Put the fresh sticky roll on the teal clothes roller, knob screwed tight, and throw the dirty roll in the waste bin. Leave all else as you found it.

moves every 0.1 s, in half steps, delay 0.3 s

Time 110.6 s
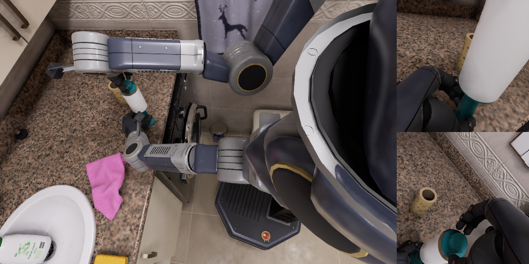C563 R439618352501600499467501594038t515520624i524573625m507574625r490540566l479539560e523589332 L438665352528561574594500465019t516471624i524438625m507436625r490457556l478458551e516603286

R502498500500394500500
R500500500500394500500
R500500502498394500500
R502500502498392500500
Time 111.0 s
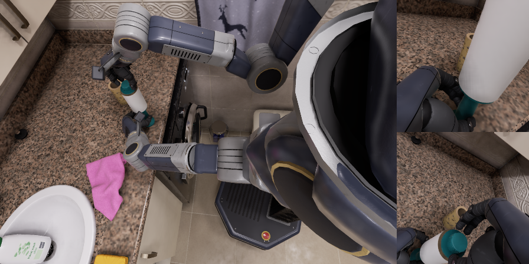C563 R439618352501600500405501531038t515520624i524573625m507574625r490540566l479539560e534600344 L438665352528561574594500465019t516471624i524438625m507436625r490457556l478458551e516603286

R502500502498392500500e441472531
R500500502498392500500
R500498500498392500500
R502498500498392498500
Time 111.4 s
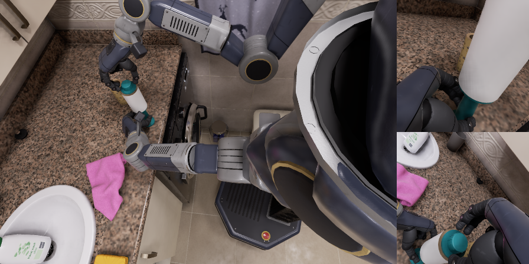C563 R439618352500600501412501453038t515520624i524573625m507574625r490540566l479539560e526597351 L438665352528561574594500465019t515471624i524438625m507436625r490457556l478458551e516603286

R502498502498394498500
R502496502498398500500
R504496502500422500500
R504498502500462500500
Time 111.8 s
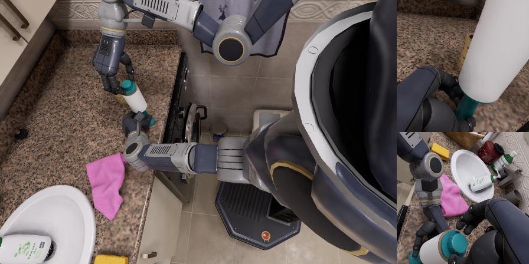C563 R438618352500600501474501403038t515520624i524573625m507574625r490540566l479539560e510585360 L438665352528561574594500465019t516471624i524438625m507436625r490457556l478458551e516603286

hold
hold
R502500500t500504500i499496500m500496500
R500502500t500512500i499488500m500488500
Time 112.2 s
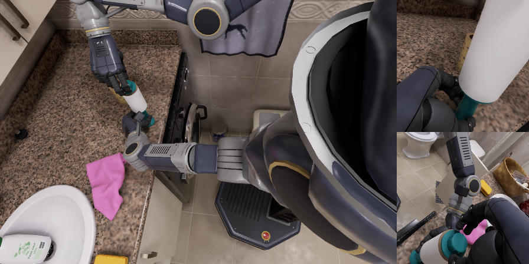C563 R438618352500600500520500402038t515520624i524573625m507574625r490540566l479539560e503576364 L438665352528561574594500465019t516471624i524438625m507436625r490457556l478458551e516603286

R500504500i500488500m500488500
Rt501503499i500498499m500498499
Rt501509497i499497498m499498498r500500498l500501498
Rt502517494i498494497m499495496r500500497l501500497
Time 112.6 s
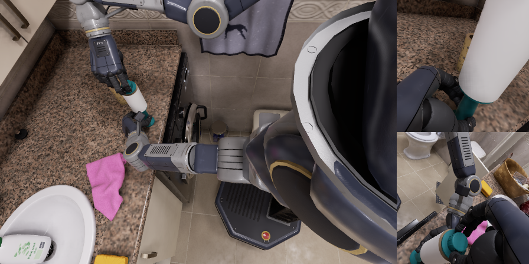C563 R438618352500600500520500402024t514527625i524566626m507566626r490540566l479539560e503576364 L438665352528561574594500465019t516471624i524438625m507436625r490457556l478458551e516603286

Rt502519495i499492498m500492497l501500497
R502500500500506500500i499491498m500492497r500500497l501500497
R502500498500540500500r500500497
R504500498500578500500i498490497l500500498e551566469
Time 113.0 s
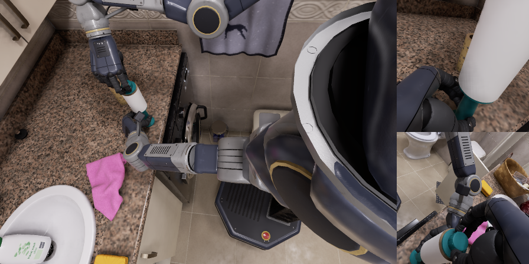C563 R438619352500600500520500402023t515529624i524567625m506566625r490540563l479539557e503576364 L438665352528561574594500465019t515471624i524438625m507436625r490457556l478458551e516603286

R504500500500598500500t502517495r500500497l500500498
R504502500500606500500
R504502498500608500500i499491498r500501497l500501498
R502500498500608500500
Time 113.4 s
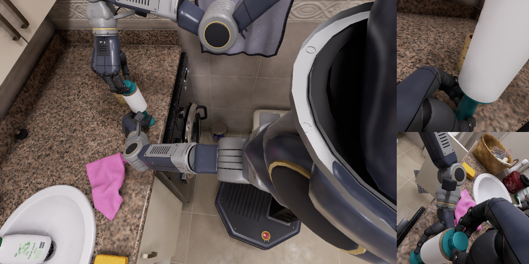C563 R438619352500600500471500404023t514529624i523566625m506566625r490540560l479539555e513587359 L438665352528561574594500465019t515471624i524438625m507436625r490457556l478458551e516603286

R502500498500608500500e567536460
R502502498502606500500r500501498l500501499
R502502498502606500500
R502500498502608500500
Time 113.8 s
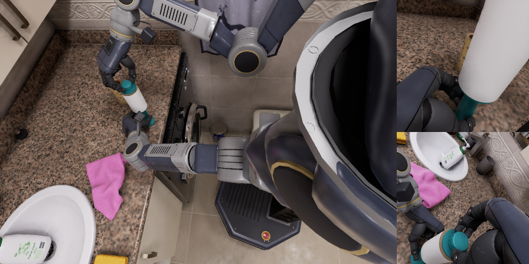C563 R439619352501600499410500456022t514529624i524566625m506566625r490541558l479540553e529598350 L438665352528561574594500465019t515471624i524438625m507436625r490457556l478458551e516603286

R502500498502608500500r499501499l500501499
R500500498502608500500
R500500500502608500500
R500500500502608500500
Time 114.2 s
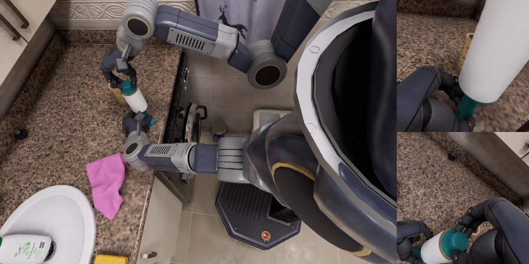C563 R439619352501600499406501534022t514529624i524566625m506566625r490542556l478541551e535600343 L438665352528561574594500465019t515471624i524438625m507436625r490457556l478458551e516603286

R502500498502608500500
R502500498500606498500
R500500500500604498500
R500500500502602500500
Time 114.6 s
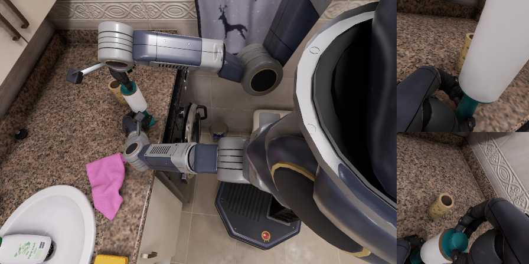C563 R439619352500600500461500592022t514529624i524566625m506566625r489542556l478542551e525591334 L438665352528561574594500465019t515471624i524438625m507436625r490457556l478458551e516603286

R502500500502572500500
R504498500500530500500
hold
hold
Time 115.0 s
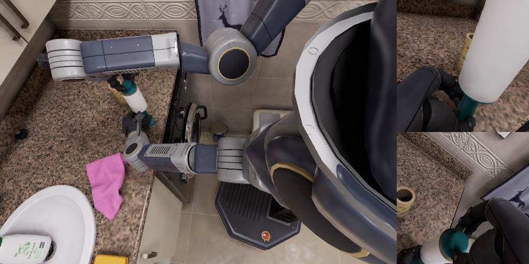C563 R438619352500600501529499596022t514529624i524566625m506566625r489542556l478542551e509574331 L438665352528561574594500465019t515471624i524438625m507436625r490457556l478458551e516603286

Rt503516496m500493498r500501500
Rt501507498i499496499m500497499
R502500502t500499500i500501500m500501500r500499500
Rt500498500i500502500m500502500r500499500
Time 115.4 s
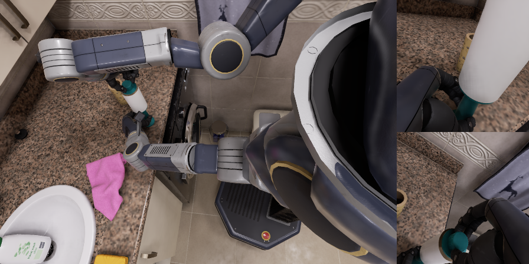C563 R439619351500600500531500595023t514528624i524566625m506566625r490543556l478542551e508573331 L438665352528561574594500465019t515471624i524438625m507436625r490457556l478458551e516603286

Rt500497500i500503500m500503500
Rt500497500i500504500m500504500
Rt500495500i500505500m500504500r500499502l500499501
Rm500503500r500499506l501498505
Rt501497500r500499505l500499504
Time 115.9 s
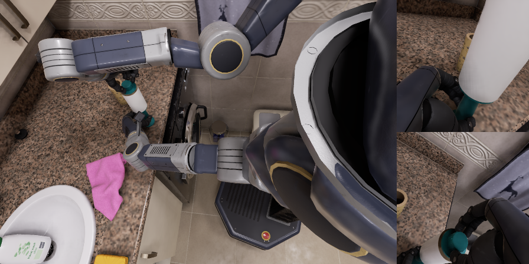C563 R439619352500600500531500595030t514525624i524570625m506570625r490542556l478542551e508574331 L438665352528561574594500465019t515471624i524438625m507436625r490457556l478458551e516603286

Rm500501500l501498504
Rr500500502l501498503
R502498500r500500502l501499503
Rr500500502
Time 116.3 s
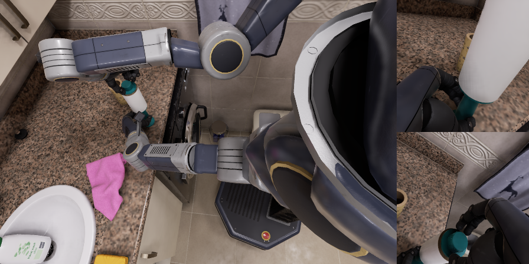C563 R439619352500600500531500595037t515521624i524573625m506573625r490541561l478539556e508574331 L438665352528561574594500465019t515471624i524438625m507436625r490457556l478458551e516603286

R502496502r500500502
R502494502500498500500r500500502l500500502
R502496502500468500500r500500502e524526491
R502500502500428500500
R504500502500404500500
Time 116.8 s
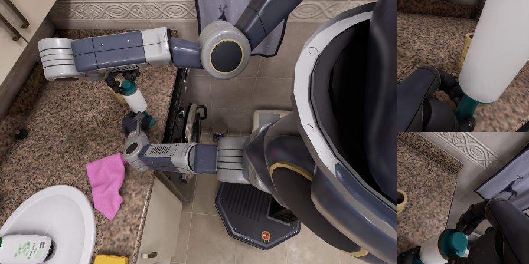C563 R439618352500600500531500595037t515521624i524574625m506573625r490540564l479539558e508573331 L438665352528561574594500465019t515471624i524438625m507436625r490457556l478458551e516603286

R504498500500398500500
R504498500500398500500
R502498502500398500500
R502498500500396500500
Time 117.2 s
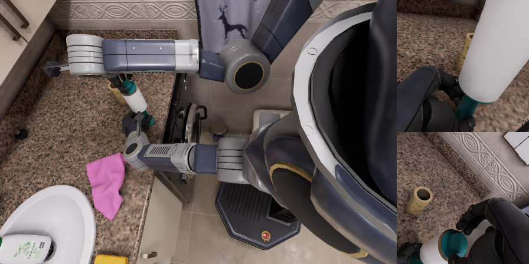C563 R438618352500600500476500597037t515521624i524574625m506573625r490541566l478539560e519585331 L438665352528561574594500465019t515471624i524438625m507436625r490457556l478458551e516603286

R502500502500396500500
R502500502500398502500
R502500502498398502500
R502500502498398500500e479496528
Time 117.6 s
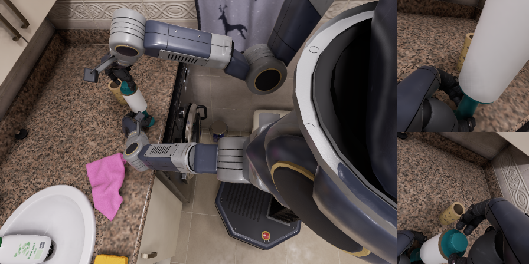C563 R439618352501600500410501543037t515521624i524574625m506573625r490541566l478539560e534599341 L438665352528561574594500465019t515471624i524438625m507436625r490457556l478458551e516603286

R500500502498400500500
R500498500498428500500
R500498500498468500500
R502500500
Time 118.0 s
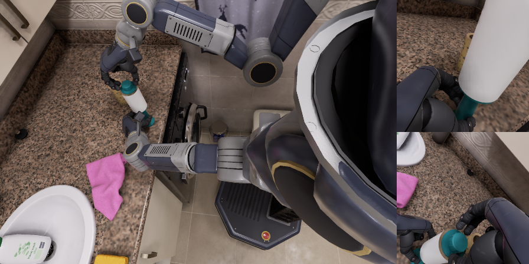C563 R439618352500600500405500468037t515521624i524574625m506573625r490541566l478539560e531599348 L438665352528561574594500465019t515471624i524438625m507436625r490457556l478458551e516603286

hold
Rt500501500i500498500m500499500
R502502502t500509500i500490500m500490500
R502504502t500511500i500488500m500489500
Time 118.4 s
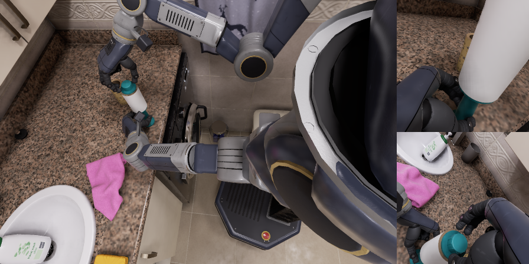C563 R439618352500600500411500455037t515521624i524574625m506573625r490541566l478539560e528598350 L438665352528561574594500465019t515471624i524438625m507436625r490457556l478458551e516603286

R500506500t500505500i500495500m500495500
R500506500t501511497i499496498m500496498r500500499l501501499
Rt503526491i498490496m499490495r500500497l501500497
Rt504537484i497484494m499484493
Rt504535485i497483494m499485493r500500497l501500497
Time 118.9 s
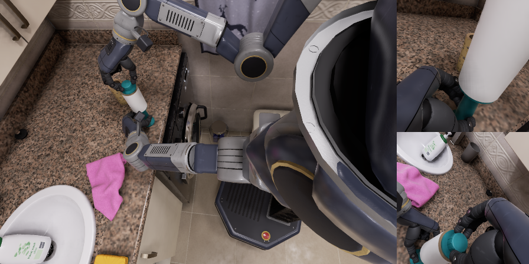C563 R438618352500600499410500456025t515526625i524565626m506566625r490541566l478539560e529598350 L438665352528561574594500465019t515471624i524438625m507436625r490457556l478458551e516603286

Rt504535484i497481493m500482492r500500497l501500497
R502506500
R502510500500502500500r500500497l500500498
R502512500500522500500r500501497l500500498
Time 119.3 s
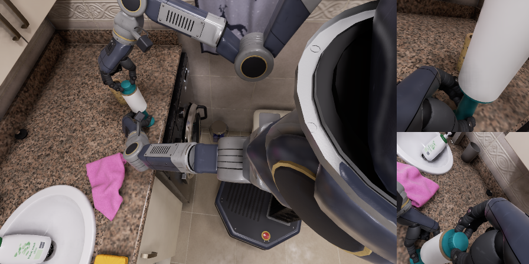C563 R438619352500600500410500456021t515529623i524566625m505566624r490540563l479539557e529598350 L438665352528561574594500465019t515471624i524438625m507436625r490457556l478458551e516603286

R502512500500552498500
R504512500500570498500r500501498l500501498
R504512500502574498500
R502512500502572498500 Lt502472489m499514495
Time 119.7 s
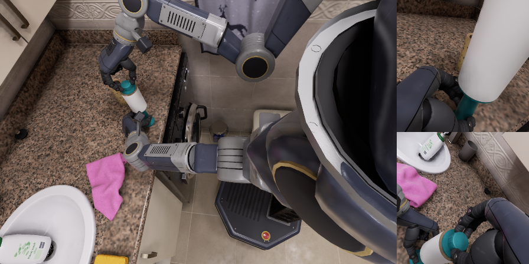C563 R438619352499600499406499467021t515529623i524565625m507565624r490541559l479539554e531599348 L438665352528562574594500465019t515471624i524438625m507436625r490457556l478458551e516603286

R502510500500566500500t507535484i497482494r500501499l500501499
R504510502500562498500
R504510502500562498500e493490470
R504510502500562498500t512535484i497484494r499501499l500501499
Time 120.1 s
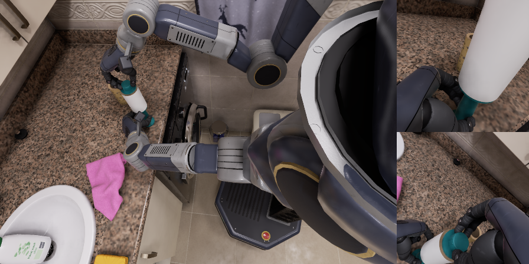C563 R438619352499600500402500519021t511529623i524564624m507566624r490541557l479540552e535600344 L438665352528561574594500465019t515471624i524437625m507435625r490457556l478458551e515603286

R506510500502560498500t514535485i497486495
R506510502502544498500
R506510504500520498500t516534485
Rt517533486
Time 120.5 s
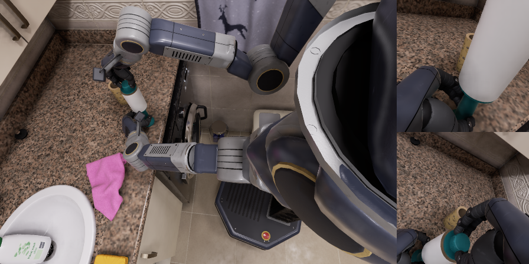C563 R438619352499600499420500560020t507530623i525562624m508567625r490543556l478541551e532597338 L438665352528561574593500464019t515470624i524437625m507435626r490457556l478458551e516603286

R506510502i496487496 Lt503474490
Rt515530489i497488496m498483493 Lt503476492i498514495m499514495
R504508502t507514496i499495498m499492497 L504504498t501489497i499507498m499507498
Rt498500500i501500500m501500500 Lt500501500i500499500m500500499
